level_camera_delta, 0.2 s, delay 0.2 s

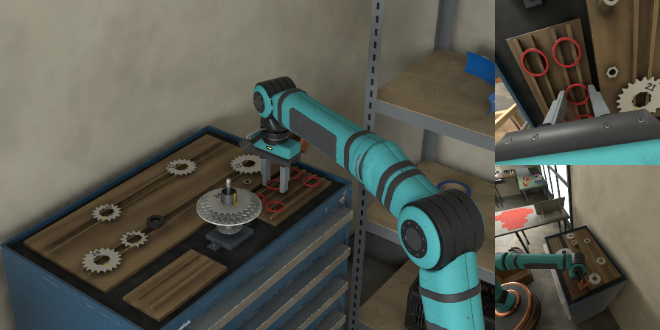R 56 1048 1628, 0 100 -1, -78 0 63, 40. Camera 1073, 0 52 85, 100 1 0

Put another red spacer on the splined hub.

R479438464500500500460
